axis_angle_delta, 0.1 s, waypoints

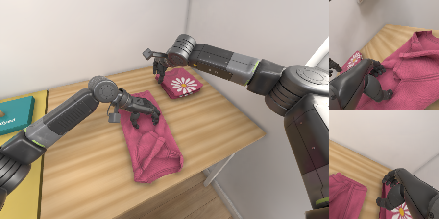R 703 -95 115, 15 16 -98, 98 11 16, 47, tips 15 16 124, 21 77 126, 4 78 126, -13 78 122, -28 80 110. L 521 -20 19, 0 -4 -100, -12 99 -4, 55, tips 15 -12 124, 21 -82 125, 4 -82 125, -13 -82 121, -27 -85 109. Base. Camera 163 -16 481, 67 -14 -73, -18 -98 3

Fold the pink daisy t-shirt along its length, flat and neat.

right position: 0.0 0.0 0.0; rotation: 0.02 0.65 0.76 0.3; gripper: 4.6; thumb: 0.0 0.0 0.0; index: 0.0 0.0 0.0; middle: 0.0 0.0 0.0; ring: 0.0 0.0 0.0; little: 0.0 0.0 0.0
left position: 1.4 0.1 0.0; rotation: -0.41 -0.46 -0.79 1.2; gripper: 6.0; thumb: 0.0 0.2 0.0; index: 0.0 -0.2 0.0; middle: 0.0 -0.2 0.0; ring: 0.0 -0.2 0.0; little: 0.0 -0.1 0.0
base: 0.0 0.0 0.0
